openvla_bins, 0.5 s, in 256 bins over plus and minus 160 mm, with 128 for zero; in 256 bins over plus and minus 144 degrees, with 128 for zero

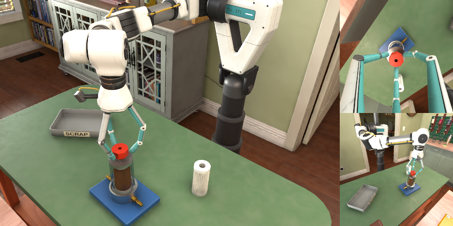R -136 99 818, -2 82 57, 45 -50 74, 49, tips 0 -31 199, 26 15 200, -27 16 200. Camera 744, 2 -83 -56

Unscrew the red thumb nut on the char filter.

128 127 129 128 126 126 38 128 130 128 125 127 128 130 128 128
